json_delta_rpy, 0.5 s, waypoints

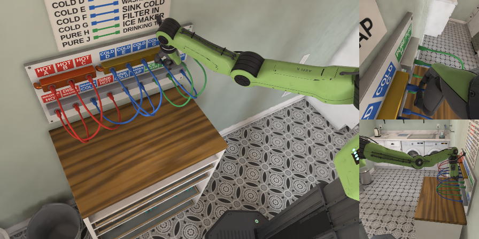R 594 -535 1141, 51 -11 -86, -83 -31 -45, 0, tips 17 37 105, 19 53 107, 7 45 62, -10 43 56. Base. Camera 626 295 1904, -11 -59 -80, -99 1 13

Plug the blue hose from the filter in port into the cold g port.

{"arm": {"position": {"x": 2.0, "y": -1.5, "z": 5.5}, "rotation": {"roll": -0.4, "pitch": -0.7, "yaw": -0.1}, "thumb": {"thumb_x": 3.9, "thumb_y": 23.4, "thumb_z": -16.2}, "index": {"index_x": 5.0, "index_y": -23.2, "index_z": -17.6}, "middle": {"middle_x": 0.0, "middle_y": -0.5, "middle_z": 0.4}, "ring": {"ring_x": 0.0, "ring_y": -0.2, "ring_z": -0.1}}, "base": {"forward": 0.1, "left": 0.0, "turn_left": 0.0}}
